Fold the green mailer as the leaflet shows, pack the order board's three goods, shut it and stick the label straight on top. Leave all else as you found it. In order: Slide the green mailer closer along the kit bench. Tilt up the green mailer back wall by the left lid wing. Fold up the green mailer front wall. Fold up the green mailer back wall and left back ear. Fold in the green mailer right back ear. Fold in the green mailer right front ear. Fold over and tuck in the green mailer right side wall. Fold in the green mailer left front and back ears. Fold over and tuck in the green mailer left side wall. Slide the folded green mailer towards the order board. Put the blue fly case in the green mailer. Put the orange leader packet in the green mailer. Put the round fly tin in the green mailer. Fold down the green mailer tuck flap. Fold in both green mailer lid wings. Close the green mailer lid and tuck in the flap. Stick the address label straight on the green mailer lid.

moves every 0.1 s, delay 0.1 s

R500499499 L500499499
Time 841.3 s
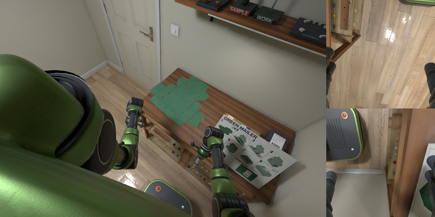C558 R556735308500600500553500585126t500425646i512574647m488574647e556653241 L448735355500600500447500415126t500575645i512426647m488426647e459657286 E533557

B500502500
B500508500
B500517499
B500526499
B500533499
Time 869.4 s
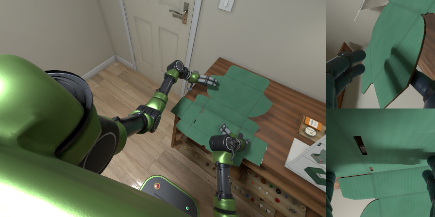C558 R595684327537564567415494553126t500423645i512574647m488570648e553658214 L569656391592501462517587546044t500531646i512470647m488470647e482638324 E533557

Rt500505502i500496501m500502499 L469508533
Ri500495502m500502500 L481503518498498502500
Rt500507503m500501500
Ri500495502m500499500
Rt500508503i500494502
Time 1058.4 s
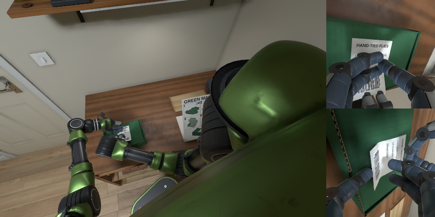C558 R441702320491573568471433569022t500480646i512519646m488518646e525658277 L436701338545587521579450536000t500505644i512495646m488496646e432647242 E459557

L506519501m500500501
Rt500499499 L503520500t500499500m500501500
L501519499m500500499
L501516499
L501515498m500498501
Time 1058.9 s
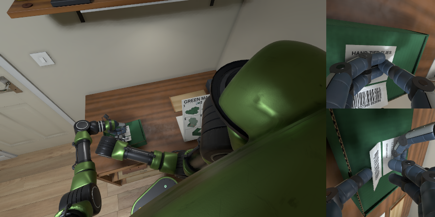C558 R441702320491573568471433569022t500479645i512519646m488518646e525658278 L438708339545586522579450536000t500506645i512499644m488499644e432646245 E459557

Rt500501500
hold
L503512499t500493498i500495503m500498502
Lm500499502
hold
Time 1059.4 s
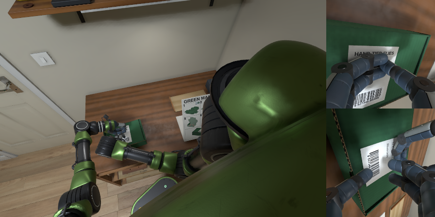C558 R441702320491573568471433568022t500480645i512519646m488518646e525658279 L437708340545586522579449536000t500507645i512501643m488502643e431646246 E459557

Lt500492498
Lt500493498m500498502
Lt500492497i500495502m500499501
R501500499
R502500498
R502500497
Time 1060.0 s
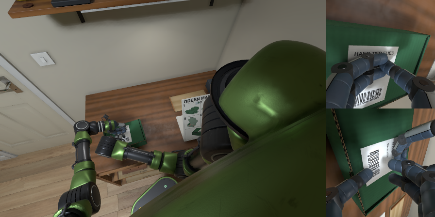C558 R441702320491573568471433569022t500480645i512519646m488518646e525658279 L437708340546586522578449536000t500507645i512501643m488502644e431646246 E459557

R502500497
R502500497
R502500497
R502500497
R502500497
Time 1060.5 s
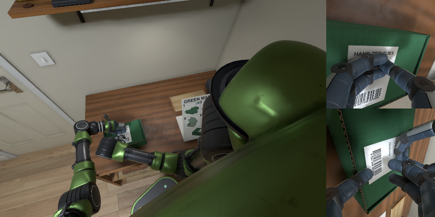C558 R441702319491573568471433568022t500480645i512519646m488518646e526658278 L437708341546586522578449536000t500507645i512501643m488502644e431646246 E459557

R502500497
R502500497
R502500497
hold
R502500498
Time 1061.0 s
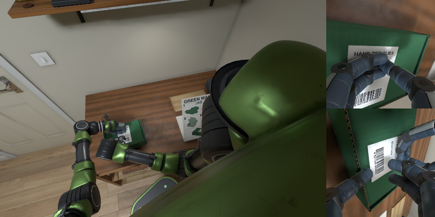C558 R442702317491573568471433568022t500480645i512519646m488518646e526658278 L437708341546586522578449536000t500507645i512501643m488502644e431646246 E459557

R501500498
hold
hold
hold
hold
hold
